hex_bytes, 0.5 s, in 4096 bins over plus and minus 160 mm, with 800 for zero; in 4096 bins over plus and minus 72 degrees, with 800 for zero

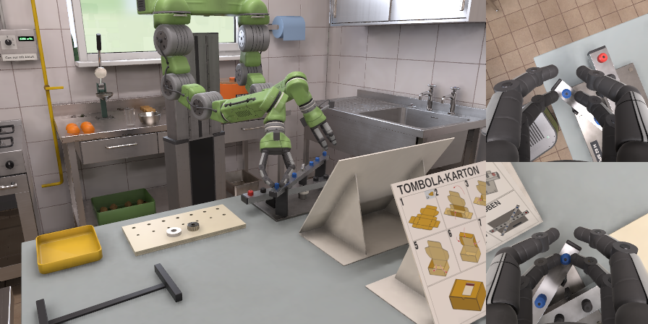R 93 420 1097, 0 86 -50, -100 0 0, 17, tips 18 -16 146, 18 16 147, -18 10 145, -18 -15 146. L 313 395 1442, 50 86 4, 9 0 -100, 21, tips 18 18 146, 18 -19 147, -18 -18 147, -18 18 147. Base. Camera 554, 0 31 95, 100 1 0

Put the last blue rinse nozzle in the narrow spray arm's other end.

7EA7FD825800800800DDF8008008008008008008008008008008008008037FC804800800800D5A800800800800800800800800800800800800800800800
